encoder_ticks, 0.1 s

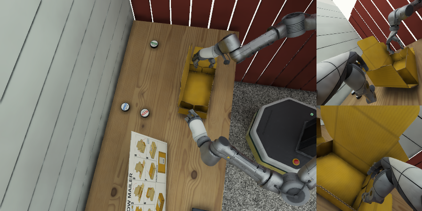R joints 52 8 -53 69 23 -64 48, 731 86 89, -2 8 -100, 96 28 0, 58, tips 13 15 134, 25 90 136, 6 88 134, -11 91 131. L joints 11 53 -6 92 105 -39 -54, 658 408 139, 45 -38 -81, -62 52 -59, 32, tips 14 -18 124, 16 -84 125, 7 -47 80, -11 -43 71. Torso joints 781. Base. Camera 570 771 1388, 21 -27 -94, -89 -44 -7
2642,2134,1447,2838,2308,1322,2599,58,13,15,134,25,90,136,6,88,134,-11,91,131,2176,2650,1979,3097,3245,1605,1433,32,14,-18,124,16,-84,125,7,-47,80,-11,-43,71,781,0,0,2048

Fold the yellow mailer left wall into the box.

2632,2132,1442,2831,2296,1337,2604,62,12,12,134,25,90,136,6,90,135,-11,91,131,2172,2595,2005,3050,3275,1585,1342,34,14,-16,125,16,-85,127,7,-47,80,-11,-43,71,780,0,0,2048
